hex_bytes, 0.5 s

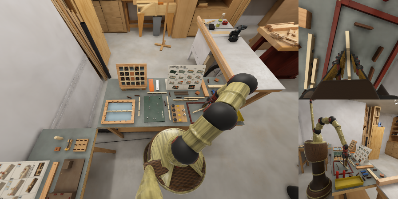R 616 1004 469, 0 100 0, 34 0 -94, 21. Base. Camera 1886, 0 87 50, 100 0 0

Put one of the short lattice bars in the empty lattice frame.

800800800800800800FF3800800800
